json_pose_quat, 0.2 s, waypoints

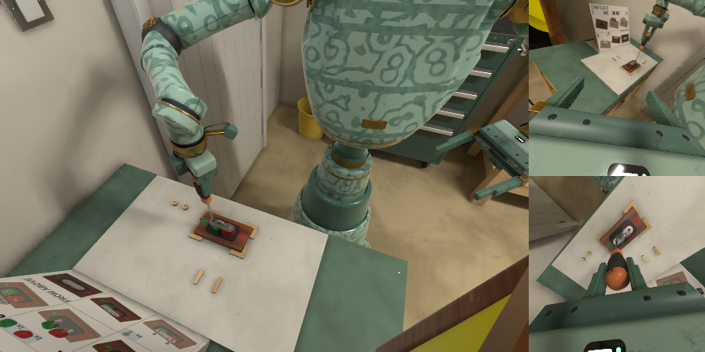R 351 -391 224, -3 -1 -100, 69 72 -2, 33. L 302 143 306, 34 -86 -39, -92 -38 5, 110. Base. Camera 725 -185 709, -65 -11 -75, -15 99 -1
{"right": {"position": [0.351, -0.391, 0.224], "rotation": [0.011, -0.372, -0.928, 0.007], "gripper": 0.033}, "left": {"position": [0.302, 0.143, 0.306], "rotation": [0.322, 0.701, -0.452, 0.448], "gripper": 0.110}, "base": [0.000, 0.000, 0.000]}

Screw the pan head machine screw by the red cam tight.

{"right": {"position": [0.351, -0.391, 0.223], "rotation": [0.010, -0.365, -0.931, 0.007], "gripper": 0.024}, "left": {"position": [0.303, 0.143, 0.306]}}
